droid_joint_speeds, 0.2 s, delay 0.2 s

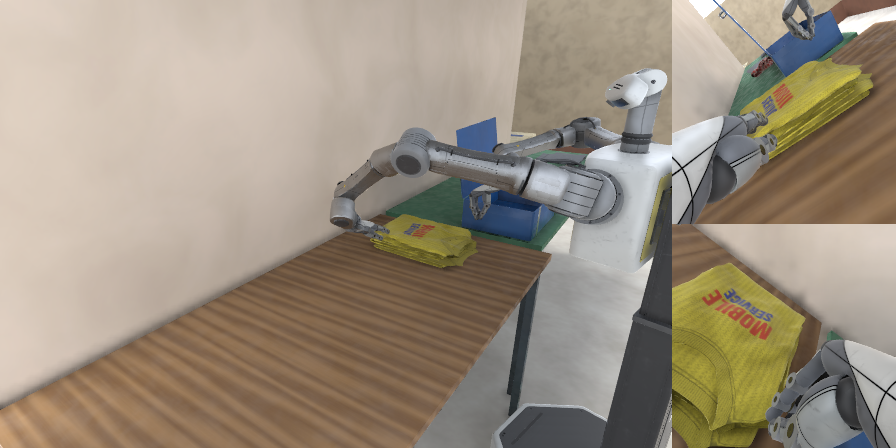R joints 77 65 -79 115 -123 61 -113, 577 -171 131, -3 0 -100, 98 18 -3, 0, tips 18 46 133, 26 56 136, 6 55 135, -11 55 131. L joints 97 49 -139 60 -158 -55 -110, 699 305 87, 4 -17 -99, -24 96 -17, 39, tips 31 -105 101, 29 -155 104, 4 -166 110, -19 -157 106. Torso joints 713. Base. Camera -309 1283 741, 72 -59 -36, -64 -77 -2

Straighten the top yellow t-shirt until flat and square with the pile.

[-0.06, -0.02, -0.04, -0.13, 0.07, -0.03, -0.06, 1.00, 0.000, 0.000, 0.000, 0.000, 0.000, 0.000, 0.000, 0.000, 0.000, 0.000, 0.000, 0.000, 0.00, 0.00, 0.00, 0.00, 0.00, 0.00, 0.00, 0.63, 0.000, 0.000, 0.000, 0.000, 0.000, 0.000, 0.000, 0.000, 0.000, 0.000, 0.000, 0.000, 0.000, 0.000, 0.000, 0.00]
